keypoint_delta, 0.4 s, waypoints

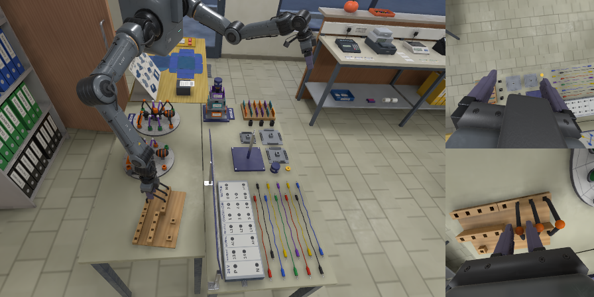R -260 1020 627, 0 100 0, 7 0 100, 28. L 490 543 1147, 50 87 -6, -21 5 -98, 94. Base. Camera 1133, 6 73 68, 100 -8 0

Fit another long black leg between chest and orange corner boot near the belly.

R500499500502500528498500473 B500500500
